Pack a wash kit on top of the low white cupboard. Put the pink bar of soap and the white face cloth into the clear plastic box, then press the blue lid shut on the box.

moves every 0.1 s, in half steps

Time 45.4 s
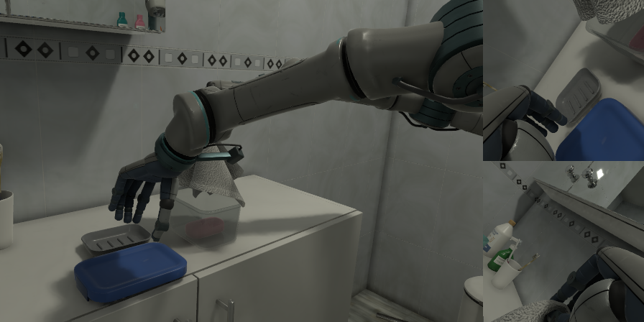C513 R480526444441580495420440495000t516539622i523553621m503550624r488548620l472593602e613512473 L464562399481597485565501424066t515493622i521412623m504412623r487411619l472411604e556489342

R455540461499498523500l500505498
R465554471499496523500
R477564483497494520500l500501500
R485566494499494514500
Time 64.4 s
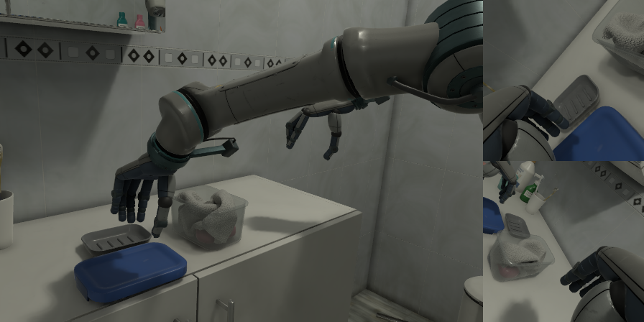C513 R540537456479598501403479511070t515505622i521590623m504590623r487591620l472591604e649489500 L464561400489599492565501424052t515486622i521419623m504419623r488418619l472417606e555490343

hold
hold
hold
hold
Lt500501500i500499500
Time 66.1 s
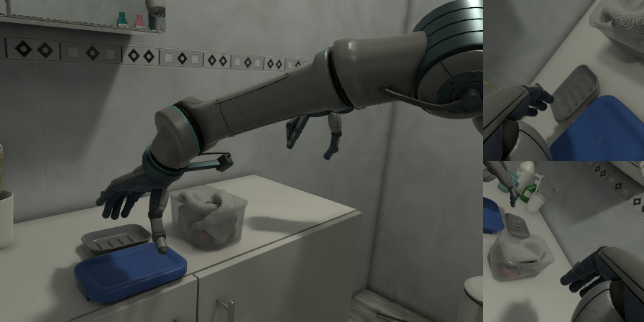C513 R540537456479598501403479511070t515505622i521590623m504590623r487591620l472591604e649489500 L461567399486598488565500424093t515530611i521376605m504374609r487376607l470381584e554491345

L486554499496500505500t500498501i500503502m500503502r500502502l501503503
L493550499t500490506i500506504m500504503
L498542501t501479511i500510506m500506503
L500538500t501500501i500501501m500502502
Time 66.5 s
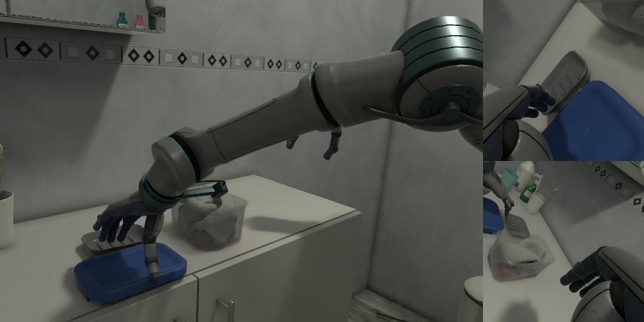C513 R540537456479598501403479511070t515505622i521590623m504590623r487591620l472591604e649489500 L460578399485598487565500424093t515518617i521383610m504379611r487378609l471384586e551495348

L500530500t500499500i500500501m500501500
L500516500t500494503i500503501m500502501
L500504500t500488505i500505502m500503501
Lt500507497i500498499m500499501r500501501
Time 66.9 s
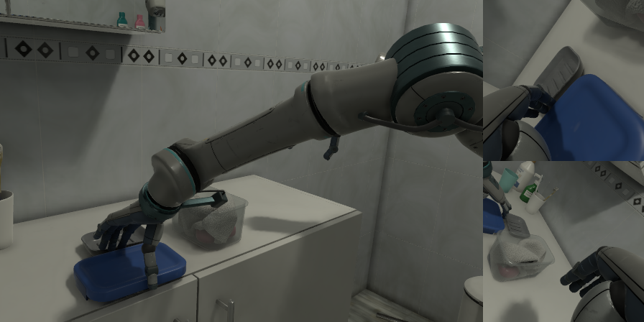C513 R540537456479598501403479511070t515505622i521590623m504590623r487591620l472591604e649489500 L460581399484598487565500424093t515516619i521383609m504381613r487378609l471384586e549497348

Lt500512494i500497499r500501500
Lt500513493i500497499
Lt500501499i500504503m500505503r500506504l500502502
L502502499t500494502i500505504m500506504r500504503
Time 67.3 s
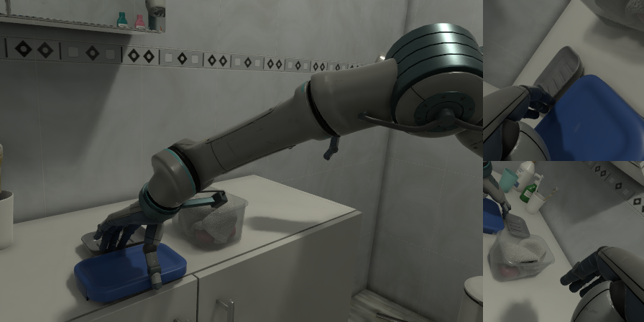C513 R540537456479598501403479511070t515505622i521590623m504590623r487591620l472591604e649489500 L460581399484598487565500424093t515527614i521382610m504381614r488381611l471385587e549497348

L502506499i500506504r500504503
L500508500t500495501i500505503m500504503r500505503l501502502
L498506501t500496502i500506504m500504503
L500506500t500501500i500501500m500505503r500504503l501502502
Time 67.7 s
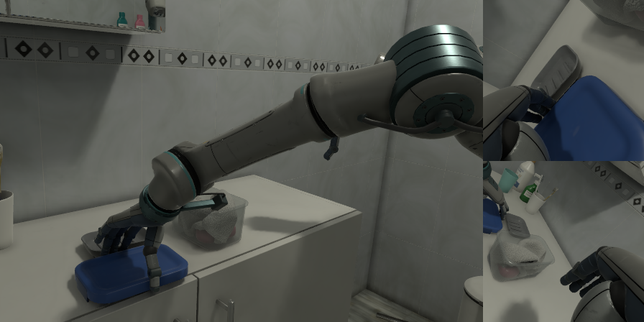C513 R540537456479598501403479511070t515505622i521590623m504590623r487591620l472591604e649489500 L460582399484598487565500424093t515522616i521386614m504387618r488387615l472387590e549497348

L500508500m500505503r500503502l500503503
L499512498t500498501i500504502m500501500r500506504l500505505
L499512498t501484505i500511505m500504500r500503501l500509507
Lt502470507i500517506m500507501r500506502
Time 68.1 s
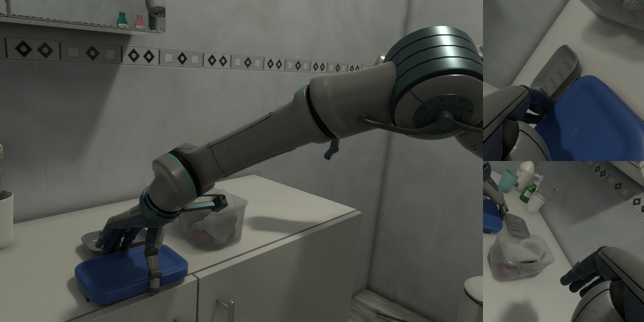C513 R541537456478598501403478511070t515505622i521590623m504590623r487591620l472591604e649489500 L460582399484598487565501424093t515521617i521387614m504388619r487387616l472394596e549498348

Lt502463507i500521506m500511502r500509504
Li500521506r500507503
Lt502464506i500522506m500511502l500501501
Lr501510504
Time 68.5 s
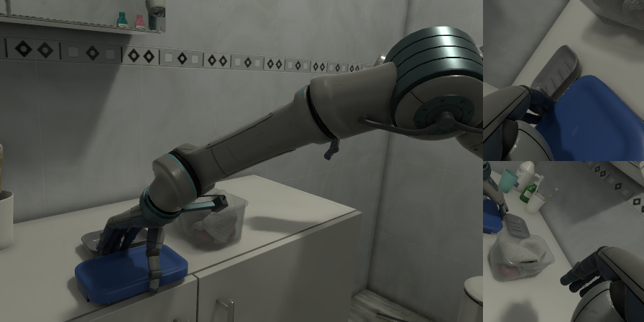C513 R541537456478598501403478511070t515505622i521590623m504590623r487591620l472591604e649489500 L460582399484598487565501424093t515519617i521388614m504389619r487388616l472397598e549498348

L501506497r501508503
L501494497e503498494
L500476500499500498500t500465506r500509503e507494492
L499448503500504500500
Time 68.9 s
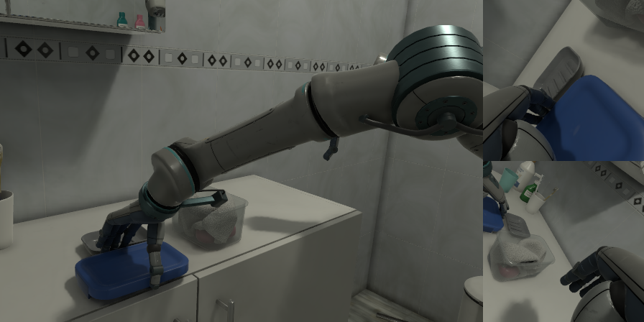C513 R540538456479598501403479511070t515505622i521590623m504590623r487591620l472591604e649489500 L460579399484598487565500424093t517519618i521388614m504390619r487389616l472398598e550497347

L501430506498512501500t497465505r500506502
L504440511498524501500
L505458513498532501500
L502470512498536501500
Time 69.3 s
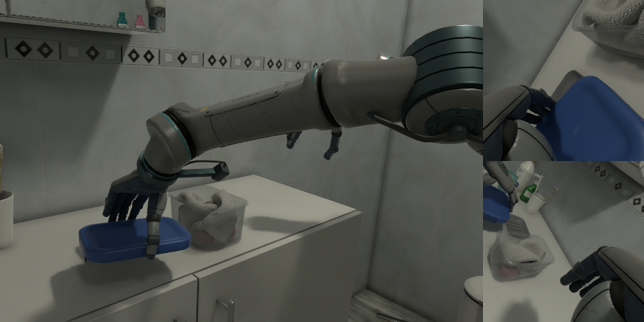C513 R540537456479598501403479511070t515505622i521590623m504590623r487591620l472591604e649489500 L461567401481598489549500413093t516519618i521388614m504390619r487388616l472398598e551498343

L503472514498536501500
L504474516498536501500t497465505i500522506r501505502
L504474516498536501500
L503476514498536501500
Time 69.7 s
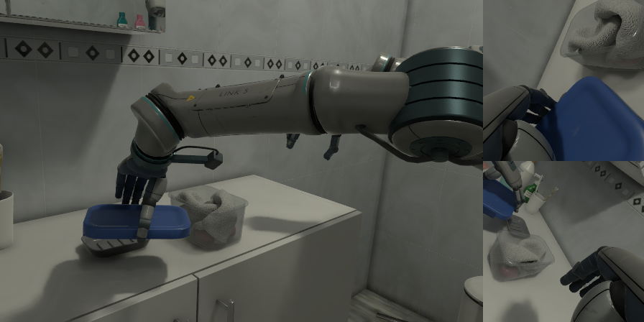C513 R540537456479598501403479511070t515505622i521590623m504590623r487591620l472591604e649489500 L461562405478597493523499403093t515519618i522388614m504389619r488388616l472398598e549502342

L504478516498534501500
L504476516497536499500
L504474516497536499500
L503476517498534501500
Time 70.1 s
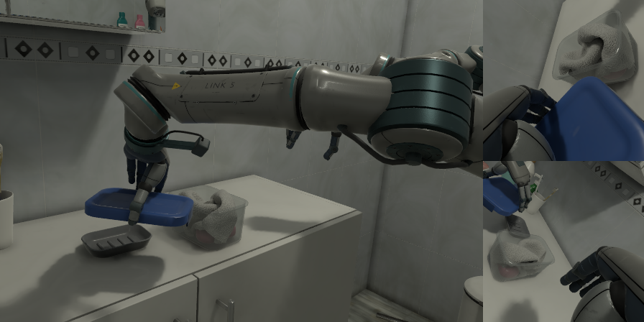C513 R540537456479598501403479511070t515505622i521590623m504590623r487591620l472591604e649489500 L462556408476597498496497400093t514519618i522388614m504389619r488388616l472398598e546505347

L502476515498534501500
L503478514498534501500t500466505i499522506r501506502
L503480514497530499500
L503484510497524499500
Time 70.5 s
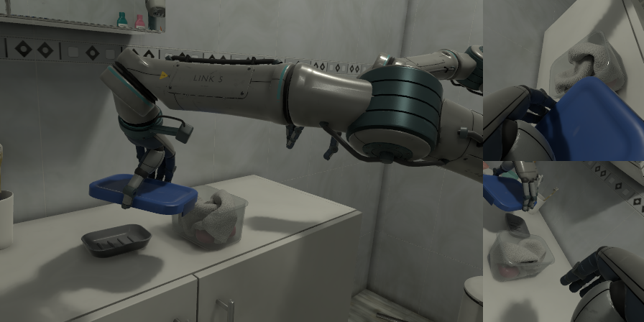C513 R540537456479598501403479511070t515505622i521590623m504590623r487591620l472591604e649489500 L463551411476597503472496404093t515518618i521388614m504389619r488388615l472398598e544507356

L502490508498516501500
Lm501512502r500505502
L500498500
hold
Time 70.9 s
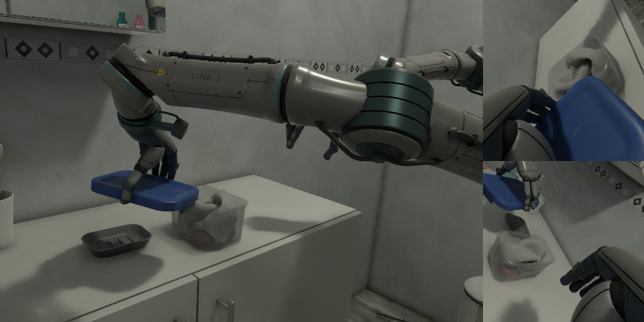C513 R540537456479598501403479511070t515505622i521590623m504590623r487591620l472591604e649489500 L463550412475597503468495405093t515518618i521388614m504389619r488387615l472398598e543507360

hold
L514498517500506500500
L530496536499514498500t499468505i499524507m500512503
L545494555497520499500
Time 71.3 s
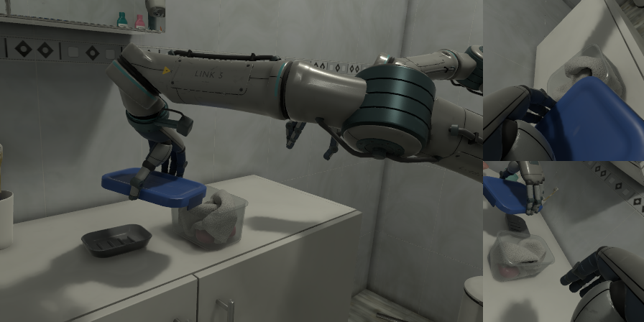C513 R540537456479598501403479511070t515505622i521590623m504590623r487591620l472591604e649489500 L467550417476597504461495408093t515518618i521387614m504389619r488387615l472398598e543506360

L555492568497524499500
L558492570497526499500
L558492570497526499500
L559492572497526499500
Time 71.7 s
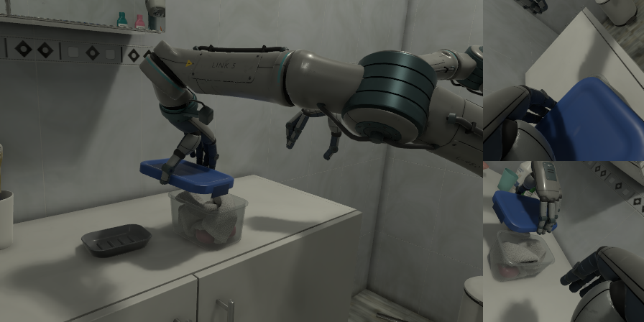C513 R540537456479598501403479511070t515505622i521590623m504590623r487591620l472591604e649489500 L480548433477597507444492417093t515518618i521388614m504389620r488387615l472398598e544503364

L557494569498526501500
L550510559500522500500
L539526545501516502500
L521540525504510502500e494514494
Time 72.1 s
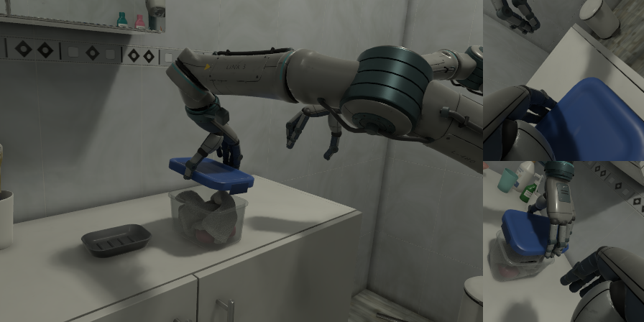C513 R540537456479598501403479511070t515505622i521590623m504590623r487591620l472591604e649489500 L490552445477597510433491427093t515519618i521388614m504389620r488388615l472398598e545501368

L507544508504504502500
L502542499
L500532500
L494518506
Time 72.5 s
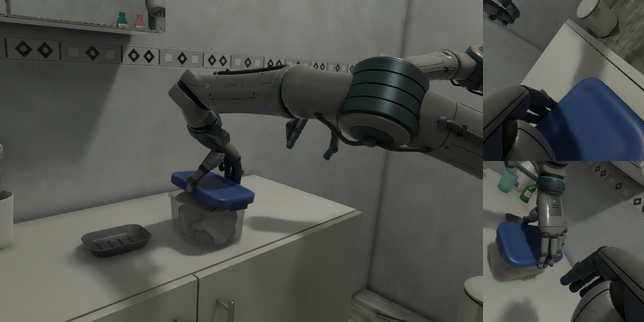C513 R540537456479598501403479511070t515505622i521590623m504590623r487591620l472591604e649489500 L490560445476597511432492427093t515519618i521388615m504390620r488388616l472398598e544504367

L488508511
L490508510494500494500
L494510506490500490500
L497512502491500492500
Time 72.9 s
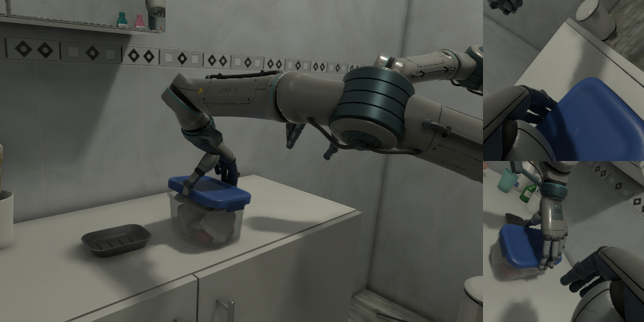C513 R540537456479598501403479511070t515505622i521590623m504590623r487591620l472591604e649489500 L488562447481598506432491427093t515519618i521388615m504390620r488388616l472398598e543507374

L497510499494500494500t499468505r500505502
L493506492
L489502488
L490506490508500493500
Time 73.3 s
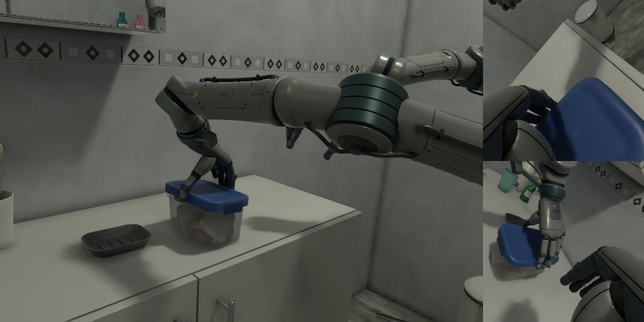C513 R540537456479598501403479511070t515505622i521590623m504590623r487591620l472591604e649489500 L487563445483598506431493428093t515519618i521388615m504390620r488388616l472398598e543509377

L494510494512500489500
L496510498510500490500
L499508498506500494500
hold
